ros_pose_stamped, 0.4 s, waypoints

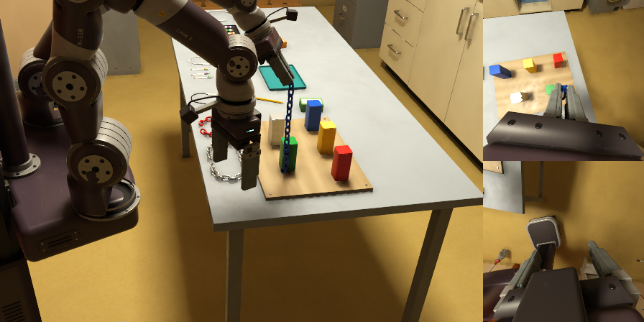R 276 -308 1108, 0 0 -100, 0 -100 0, 94. L 600 -28 1106, 41 -39 -83, -70 -72 0, 12. Base. Camera -185 -1045 1706, 45 70 -56, 85 -53 3
right_pose: {position: {x: 0.2763, y: -0.3078, z: 1.1083}, orientation: {x: -1.000, y: 0.000, z: 0.001, w: 0.001}}
right_gripper: {position: 0.0940}
left_pose: {position: {x: 0.6005, y: -0.0279, z: 1.1056}, orientation: {x: 0.886, y: -0.359, z: 0.273, w: 0.109}}
left_gripper: {position: 0.0121}
base: {forward: 0.0000, left: 0.0000, turn_left: 0.000}

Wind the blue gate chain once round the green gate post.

right_pose: {position: {x: 0.2763, y: -0.3078, z: 1.1083}, orientation: {x: -1.000, y: 0.000, z: 0.000, w: 0.000}}
left_pose: {position: {x: 0.5967, y: -0.0216, z: 1.1004}, orientation: {x: 0.883, y: -0.363, z: 0.276, w: 0.110}}
left_gripper: {position: 0.0000}
